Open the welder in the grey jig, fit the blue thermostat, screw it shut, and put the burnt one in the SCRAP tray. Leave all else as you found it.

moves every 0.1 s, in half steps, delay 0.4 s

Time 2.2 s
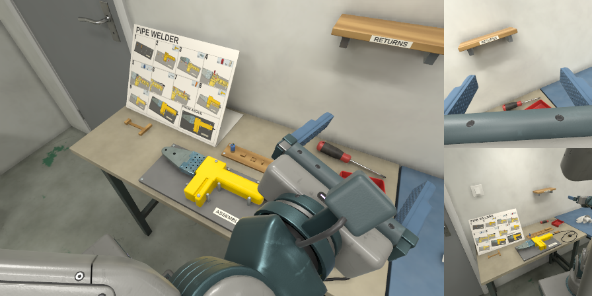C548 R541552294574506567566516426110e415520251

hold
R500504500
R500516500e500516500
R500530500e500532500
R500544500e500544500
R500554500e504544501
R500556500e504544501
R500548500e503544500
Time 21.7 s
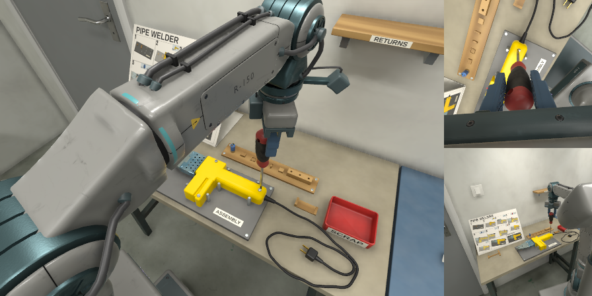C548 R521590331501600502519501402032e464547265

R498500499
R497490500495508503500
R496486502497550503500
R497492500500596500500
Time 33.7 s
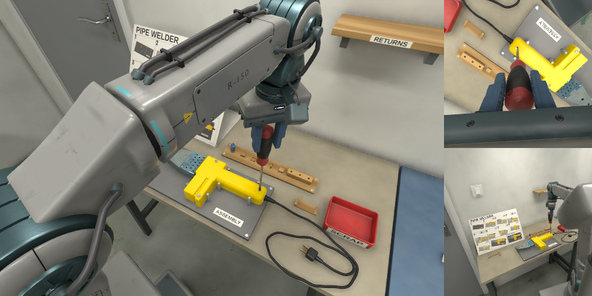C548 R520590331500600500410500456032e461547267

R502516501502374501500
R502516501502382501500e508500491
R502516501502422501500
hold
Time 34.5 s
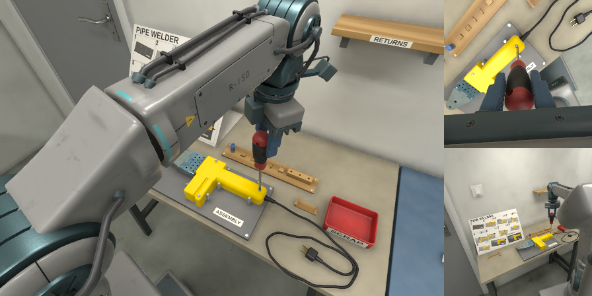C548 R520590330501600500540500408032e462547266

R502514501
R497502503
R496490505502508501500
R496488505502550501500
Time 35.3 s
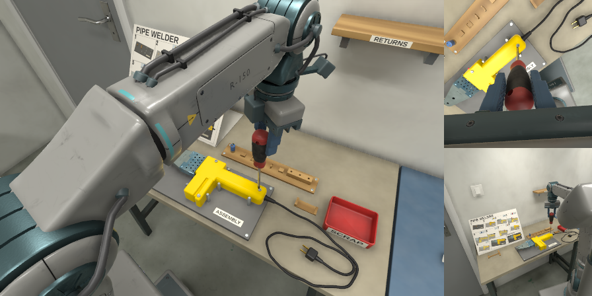C548 R519589331500600500530500405032e462547266

R500500503497626500500
R503502503499628502500
R504502501500628500500
R504500501498628499500
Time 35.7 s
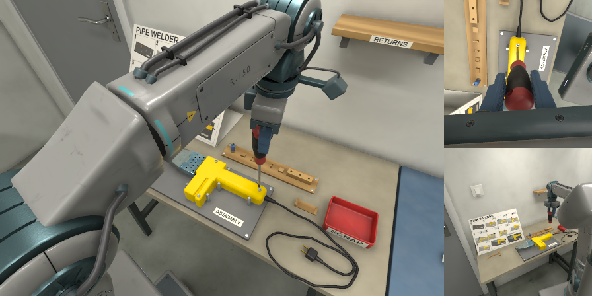C548 R519589332500600501456501410032e462547267

R503500500498628499500
R504502498500628500500
R503502497500628500500
R503500497500628500500
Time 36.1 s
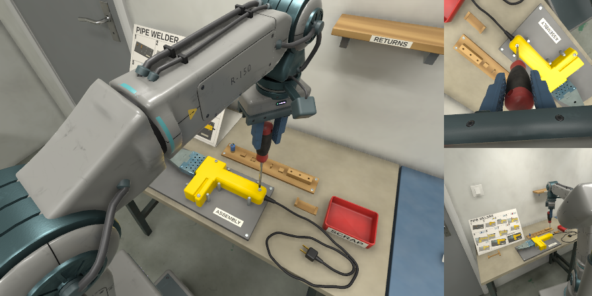C548 R520589332500600500401500489032e462547269

R503500497500628500500
R503500497500628500500
R501502496500628500500
R500500497500626500500
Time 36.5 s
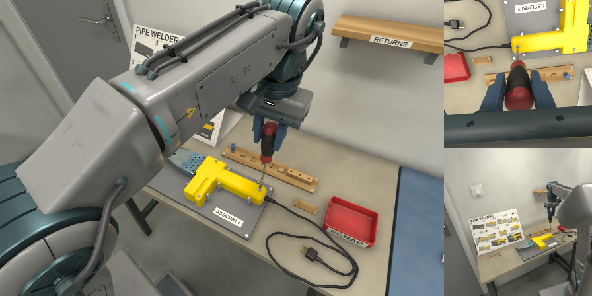C548 R521589332500600500430500571032e461547269

R498500496500626500500
R500500497500628500500
R497500497500628500500
R496500499498628499500
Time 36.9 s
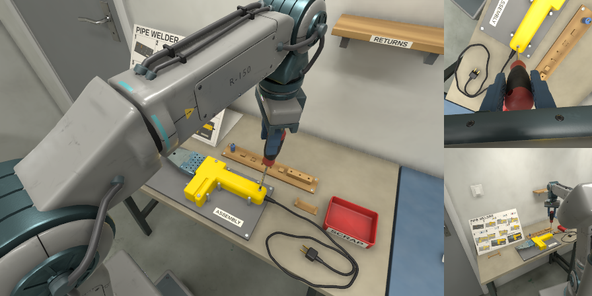C548 R521589331500600500511500599032e460547270

R496500499497628500500
R496500499500628500500
R497500500500620500500
R497500500500578500500
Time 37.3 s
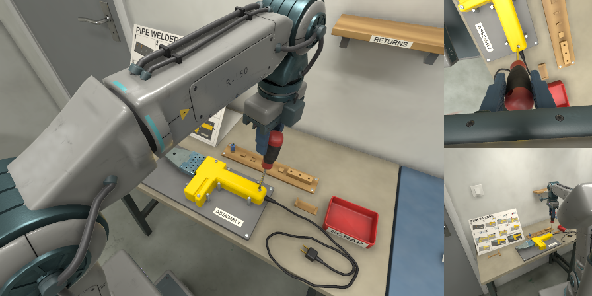C548 R520589331500600500585500553032e459546270

R499502502500532500500
hold
hold
R503502497
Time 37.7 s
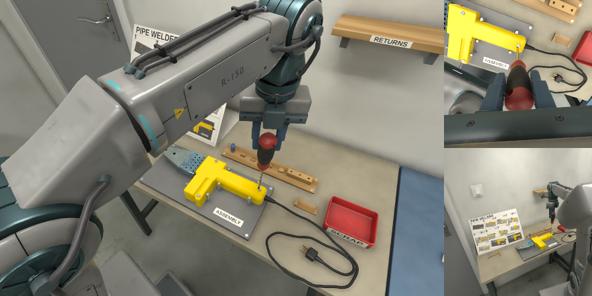C548 R520589331500600500598500482032e458546270

R504506495500498500500
R504512495500486500500
R503516497500468500500
R504518498497432500500
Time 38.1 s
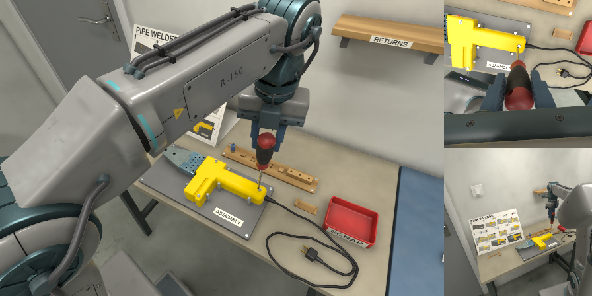C548 R520590331500600500597500476032e458546270

R506518499497398500500e511502496
R506518502497378500500
R507518501499374502500
R505518504497374500500
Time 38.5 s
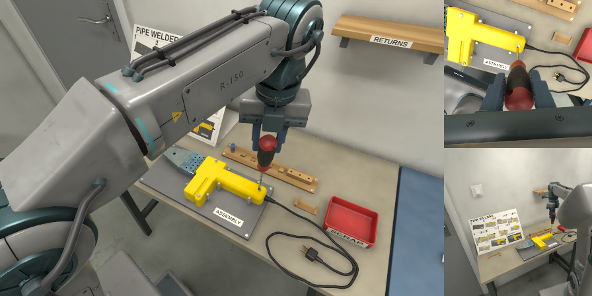C548 R520590330500600502600500491032e458546269

R503518503497374500500
R503518503499374502500
R503518503499372502500
R502518504499372502500
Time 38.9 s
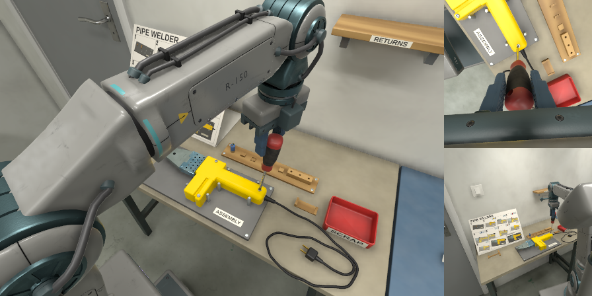C548 R521590330500600501574499567032e459546269

R501518506499374502500
R499518504499374502500
R499518504499374502500
R497518503499372502500
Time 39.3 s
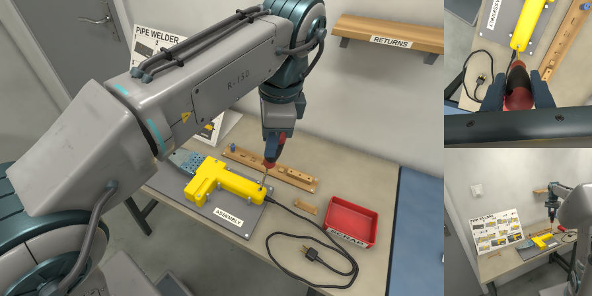C548 R521590331501600501495499600032e460546269

R497518503497372503500
R497518503497374503500
R496518502499374502500
R494518501499374502500
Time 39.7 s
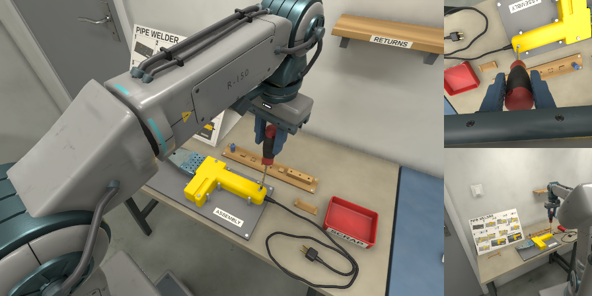C548 R521590331501600501414500551032e461547269

R496518499499372502500
R497518497497372503500e509502492
R497518497497374503500
R498518496497374503500
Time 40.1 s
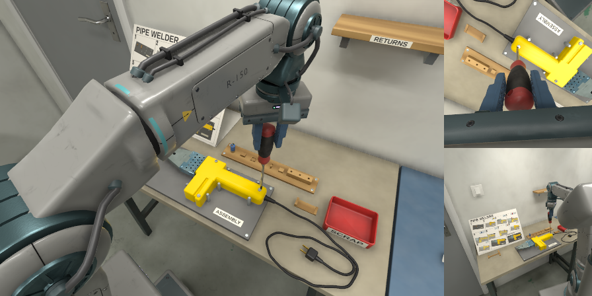C548 R520590332501600501403502477032e461547268

R498518496496374502500
R498518496496372502500
R499518494495380503500
R501518496495422503500
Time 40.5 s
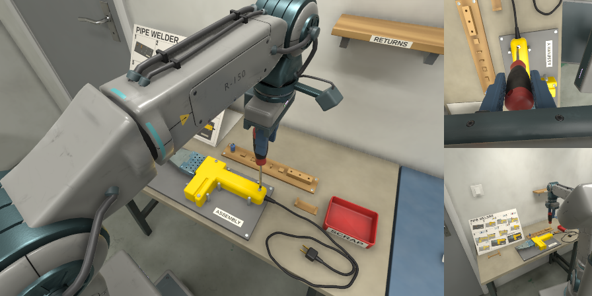C548 R520590331502600502455502411032e461546267

R503518497496468502500
hold
R501518498496498502500
R501514498
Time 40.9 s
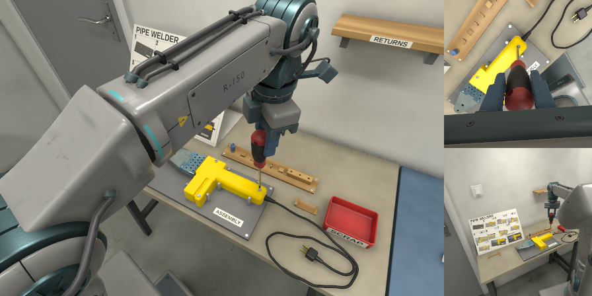C548 R519590331501600502540501408032e461546266

R498504499
R494492501496508502500
R493490502496550502500
R498492506499596502500
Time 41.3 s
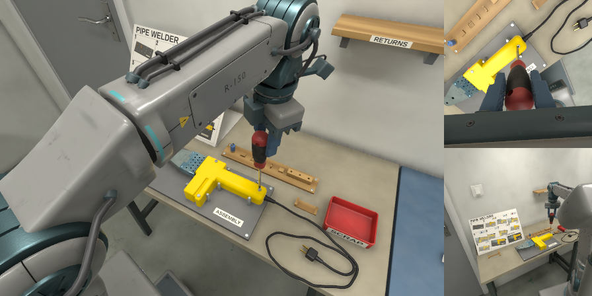C548 R519590331501600502543501410032e461546266

R501500506500622500500
R503500505500626500500
R503500505500626500500
R506500505500628500500
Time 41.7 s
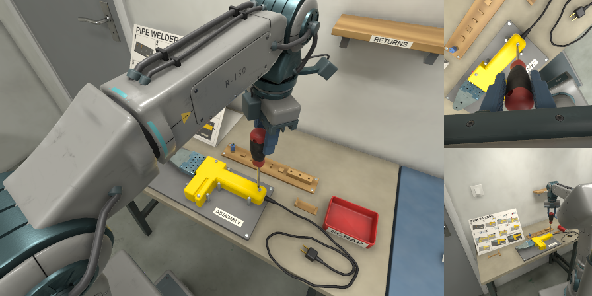C548 R518589331500600500521500402032e461547266

R505500504498628499500
R506500502497628500500
R507502501499628502500
R507502498500628500500
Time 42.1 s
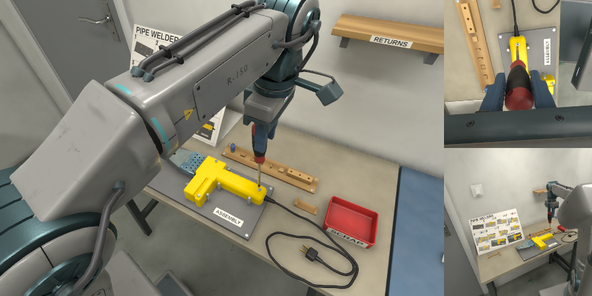C548 R519589332500600500429500429032e462547268

R504500498500628500500
R504500498500628500500
R505502497500628500500
R504500495498626499500
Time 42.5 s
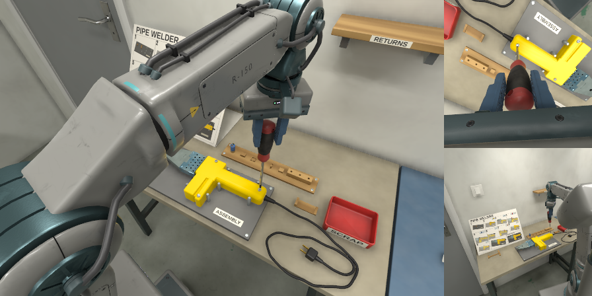C548 R521589333500600500401500512032e462547269

R501500493498626499500
R501500493500628500500
R501500493500628500500
R499500494500628500500
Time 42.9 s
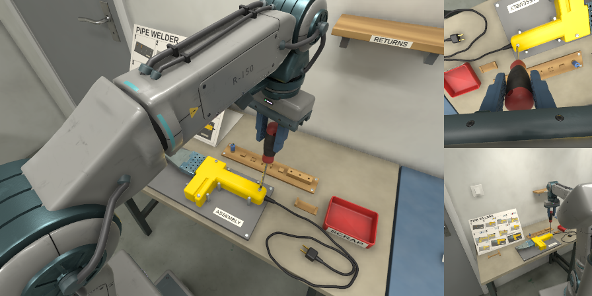C548 R521589332500600500438500579032e462547270

R497502495500628500500
R494500495500628500500
R494500498500628500500
R496500499500628500500
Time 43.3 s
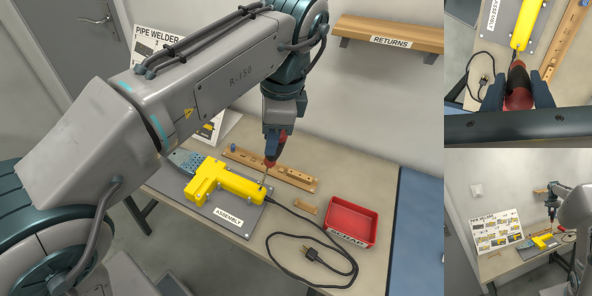C548 R522589331500600500533500594032e460547270

R496500499498628499500
R494500501498618499500
R496502499500578500500
R498500499500532500500
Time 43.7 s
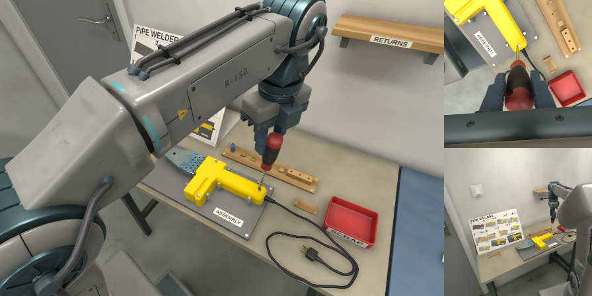C548 R520589330500600501590500543032e459547270

hold
hold
R503502500
R506502499
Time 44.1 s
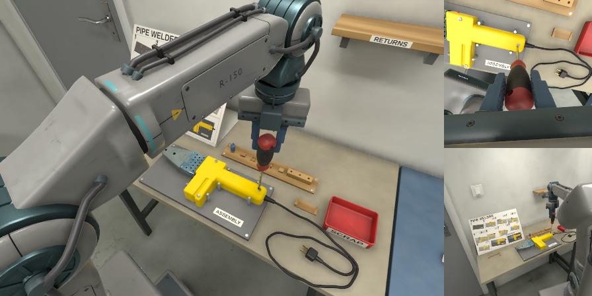C548 R520589330500600500597500476032e457546270

hold
hold
hold
hold
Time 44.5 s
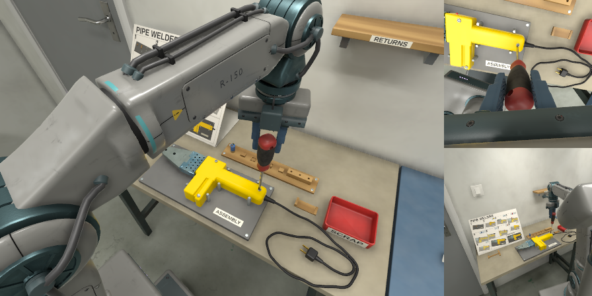C548 R520590330500600500597500476032e458546270

R500510500500488500500
R499518502500468500500
R502518501499430502500e508500494
R505518504499396502500
R506514502500376503500
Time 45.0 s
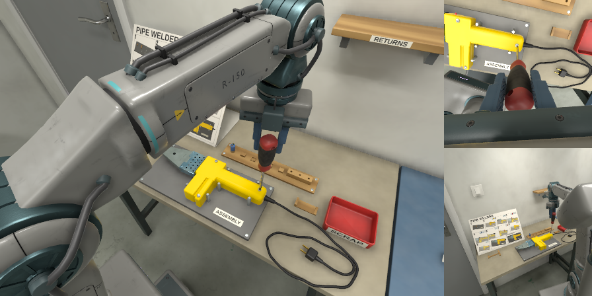C548 R520590330500600500597500477032e458546270

R503514503499372502500
R502514507499370502500
R502514504499370502500
R501514506499370502500
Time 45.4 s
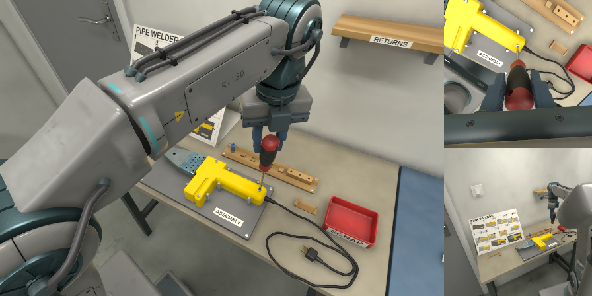C548 R521590330501600501598499520032e459546269

R499514504499380502500
R500514503497422503500
R500514500497466503500
R500514500
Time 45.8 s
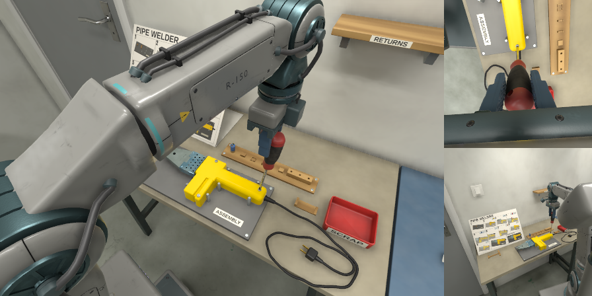C548 R521590331501600501546499589032e460546269

hold
R500514500497492503500
R499512502499452502500
R497510503499408502500
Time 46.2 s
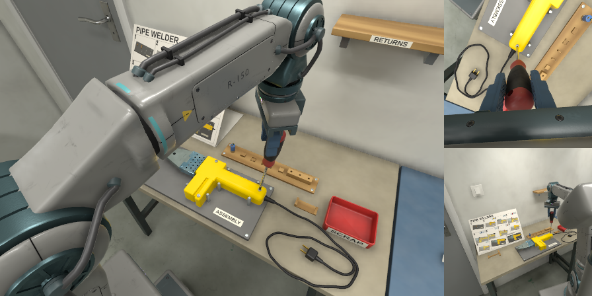C548 R521590331501600501490499600032e460547269

R497508503499382502500
R496506502497376503500
R496506502499376502500
R494506501499376502500
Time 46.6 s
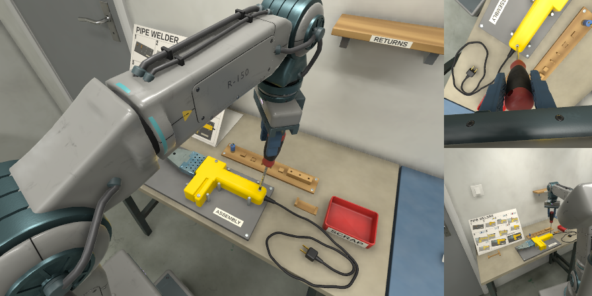C548 R521590332501600501469500595032e460547269

R494506498499374502500
R494506498499374502500
R495506496499376502500
R495506496499376502500
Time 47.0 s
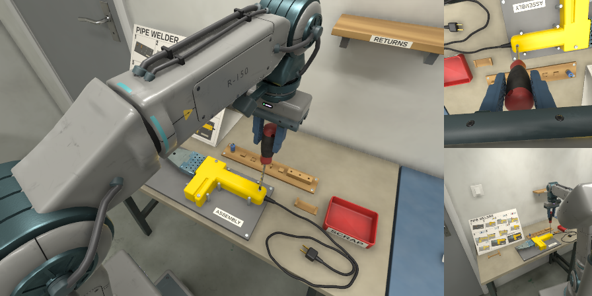C548 R520590332501600501408500539032e461547269

R495506496499374502500
R498506496499374502500
R498506496499376502500e508502494
R499506494499376502500
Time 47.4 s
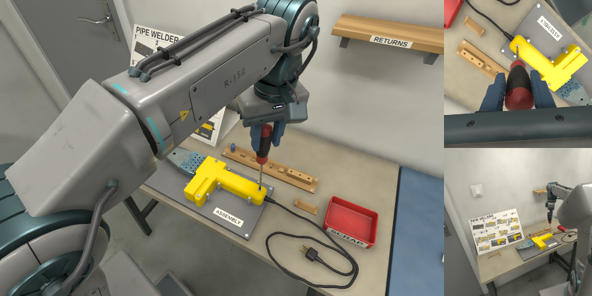C548 R519590332501600501406501465032e460546268

R499506494499376502500
R501506496499382502500
R503506497499422502500
R501506498
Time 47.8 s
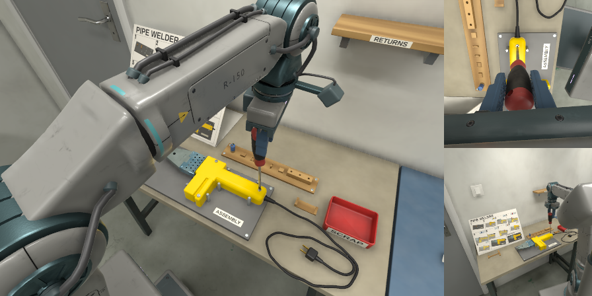C548 R519590331501600500467501406032e460546267

hold
hold
R500490500
R500478500499508502500
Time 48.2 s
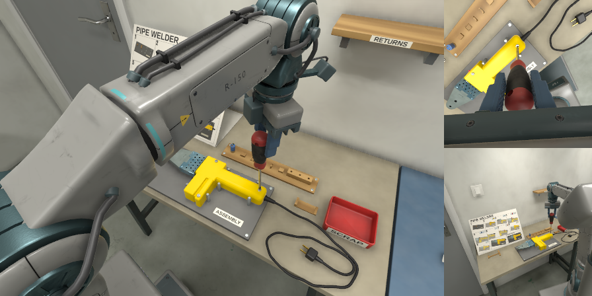C548 R519590330501600500542500409032e461547266

R499478502500548500500
R499490502500594500500
R499500504500622500500
R499502504500628500500
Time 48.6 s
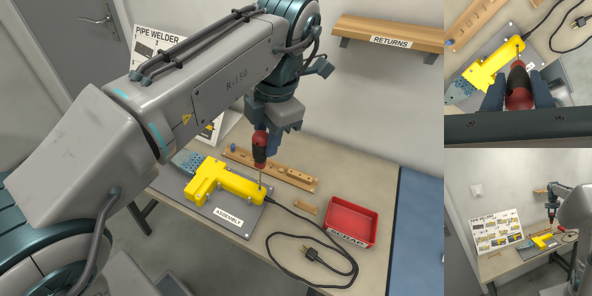C548 R519588331500600500540500409032e461547267

R499502504500628500500
R500500503500626500500
R503500503499628502500
R505500504499628502500
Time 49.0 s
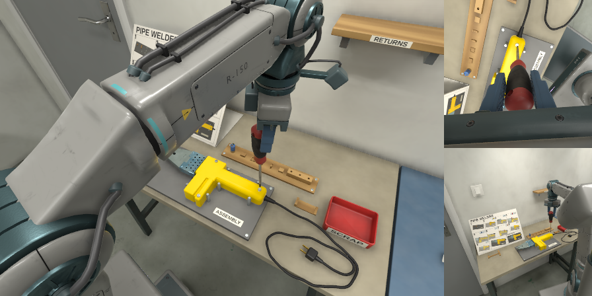C548 R519587331500600500477500403032e461547267

R505500504499628502500
R504500501498626499500
R503500500498628499500
R503500500500628500500
